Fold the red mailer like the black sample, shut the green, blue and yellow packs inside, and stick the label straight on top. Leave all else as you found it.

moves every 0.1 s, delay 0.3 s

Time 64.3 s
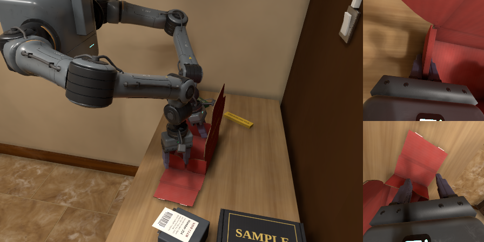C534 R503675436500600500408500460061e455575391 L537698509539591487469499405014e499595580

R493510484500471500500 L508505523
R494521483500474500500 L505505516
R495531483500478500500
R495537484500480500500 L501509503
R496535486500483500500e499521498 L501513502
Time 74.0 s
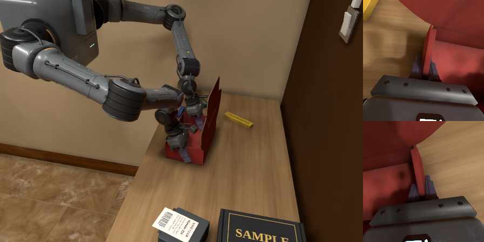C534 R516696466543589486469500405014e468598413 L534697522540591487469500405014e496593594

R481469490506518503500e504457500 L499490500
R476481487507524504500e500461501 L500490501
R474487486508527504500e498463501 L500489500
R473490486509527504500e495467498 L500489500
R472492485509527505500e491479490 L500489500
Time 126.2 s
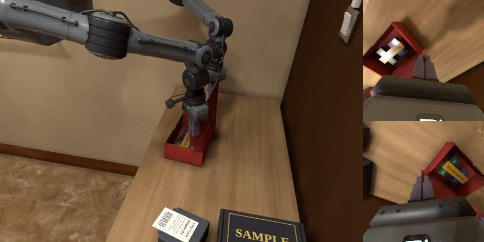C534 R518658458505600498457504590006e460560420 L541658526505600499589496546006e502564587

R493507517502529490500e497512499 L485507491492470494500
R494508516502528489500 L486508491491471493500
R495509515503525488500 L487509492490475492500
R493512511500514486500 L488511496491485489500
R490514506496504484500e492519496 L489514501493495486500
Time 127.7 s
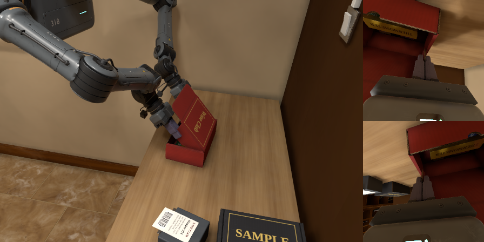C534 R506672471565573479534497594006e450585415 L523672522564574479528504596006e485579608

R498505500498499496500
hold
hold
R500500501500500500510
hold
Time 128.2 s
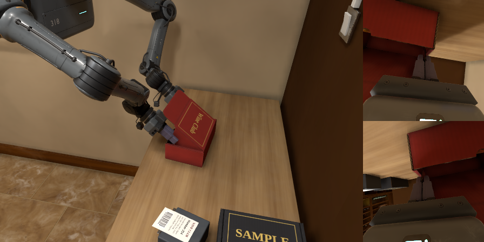C534 R504677472577559474533498595006e450587420 L521677523577559475530502595006e485589600

hold
hold
hold
hold
R500500499
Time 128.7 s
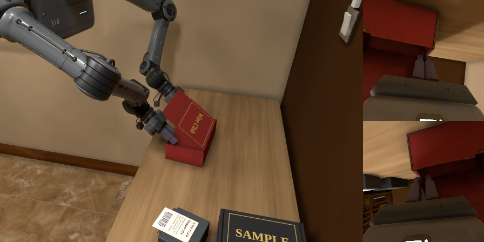C534 R504677472577559475532498595016e450587420 L521677523577559475530501595006e485589600

hold
R500500499
R500501499
hold
R500500499
hold
R500500500500500500540
R491493504500500500540
R477482508500500500540e486512481
R469479501500500500540e482511471
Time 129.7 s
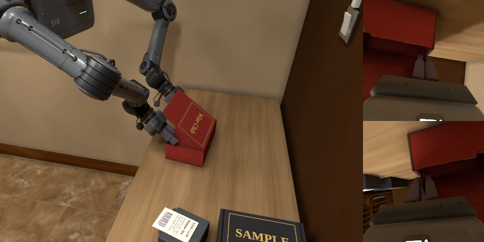C534 R504677471577559475533498595016e451587420 L521677523577559475530501595006e485589600

R468482485500500500540e485501469
R472487471499498501540e491487468
R477491462497495503537e496473468
R487494469493488507500e503465475
R501496486488478513500e510462487
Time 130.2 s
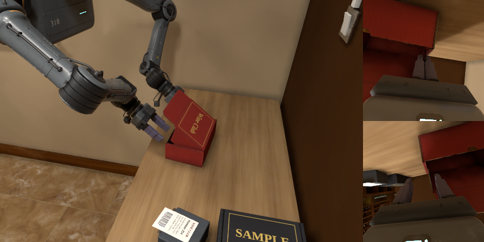C534 R491669469577559475532498595064e444590409 L521677523577559475530501595006e485589600

R510497498485472517500e511464495
R513497503484470519500e510467497 L501500500500500500500
R512498505484470519500
R512497505484470519500
R513497504484469519500e515466514
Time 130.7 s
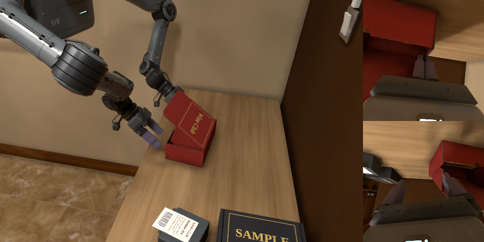C534 R489666459570571489494521598094e448571399 L521677523577559475530501595006e485589600

R512497503484469519500e515468520
R511497503483469519500
R511496503484470519500e511487522 L500501501
R513497511487475517500e512496526
R515499525491482512500
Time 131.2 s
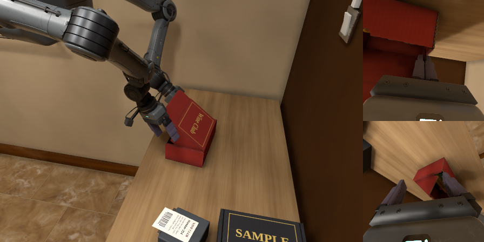C534 R496664461545589497433536565094e455554405 L521677523577559475530501595006e485589600

R516501540495490507500
R517502548498497504500
R517503549500500502500e506523542
R518504546501500501500e501531535
R515507534e499526530
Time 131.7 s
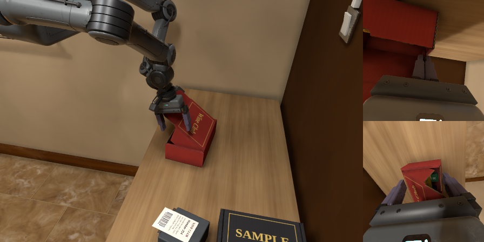C534 R503664474525597492408526530094e461551423 L521677523577559475530501595006e485589600

R512508522e498520523
R508506510e498514512
hold
R500501500
hold
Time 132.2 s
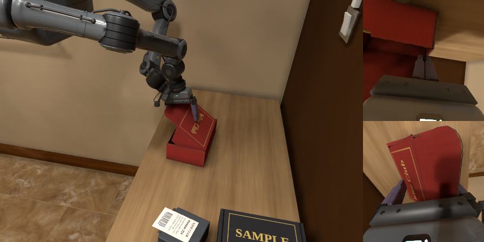C534 R511667494523597493408524530094e462564443 L521677524577559475530501595006e485589600

hold
hold
L500500499500500500510
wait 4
L500500500
hold
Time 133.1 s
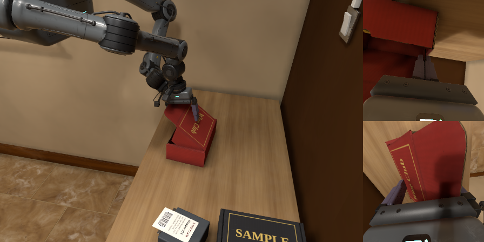C534 R511667494523597493408525530094e462566443 L521677523577559475530501595006e485589600

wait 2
R501500501 L501500502 B500499500
R502500503 L502500504 B500497500
R502501505 L502500505 B500494500
R503501507 L503500506 B500492500
R504500508 L503500508 B500491500
R504500509 L504500510 B500490500
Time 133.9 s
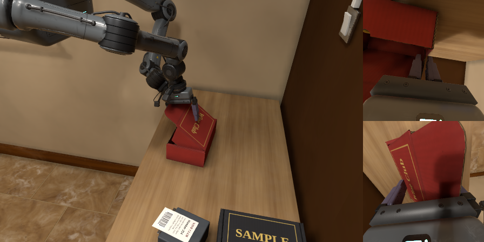C534 R511667494523597493408524530094e461566444 L521677524577559475530501595016e484588600

R504500510 L505500510 B500489500
R504500510 L505500510 B500489500
R505500510e496513511 L504500509 B500489500
R505500510e493523507 L504500510 B500489500
R504501508e491527506 L504500509 B500490500
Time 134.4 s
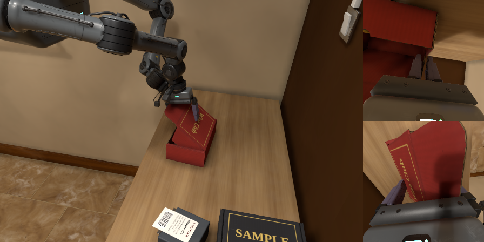C534 R511667494523597493408524530094e459567445 L521677524577559475530501595016e481586599

R503501507e491525505 L503500507 B500492500
R502501505e492521504 L503500506 B500494500
R502500503e494516504 L502500504 B500496500
Re497508502
R501501501500500500500
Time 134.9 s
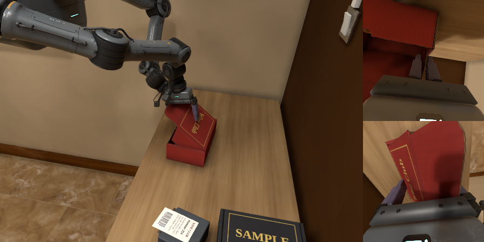C534 R511667494523597493408524530094e453577444 L521677523577559475530501595016e478583597

hold
hold
R500500500
hold
hold
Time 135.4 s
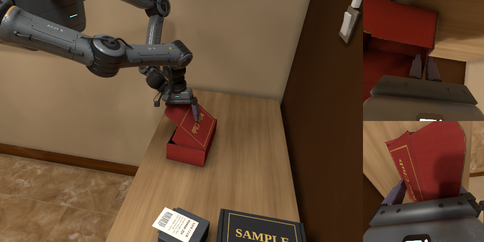C534 R511667494523597493408524530094e451581444 L521677523577559475530501595016e477583597

L486489504500499500540
L473479510500498500540
L476479523500498500540
L488484533500499499540
L501489542501502499540
R500500500 L510494544502507500540
L517498530506518502540
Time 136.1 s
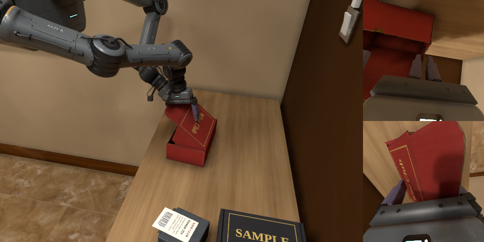C534 R511667494523597493408524530094e451581444 L513670528577559476528501596018e474580602

L519502512509529503528
L520505502511534504500
L519506500512536504500
L518505500512537504500
L517505500512536504500
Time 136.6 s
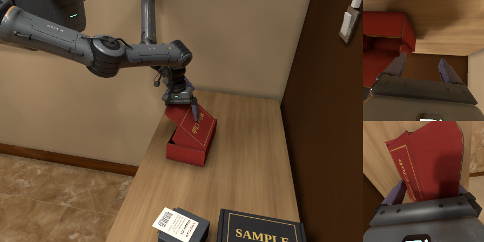C534 R511667494523597493408524530094e451581444 L518668545568563462552494585090e464563616

L517505499512536502500
L517505499512537499500
L518505498511536495500
L518506498510536492500
L518506498509536491500e531501470
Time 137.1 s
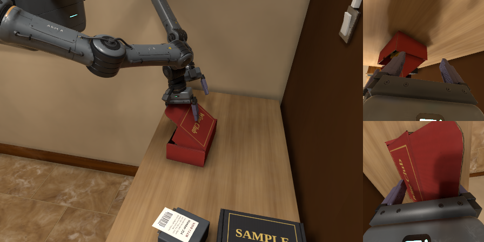C534 R511667494523597493408524530094e451581444 L528671546530577444594485530090e467559614

L518506498509536491500
L520506497508537490500
L520508496507537490500
L521509491505536489500
L522512486503536488500e522513455
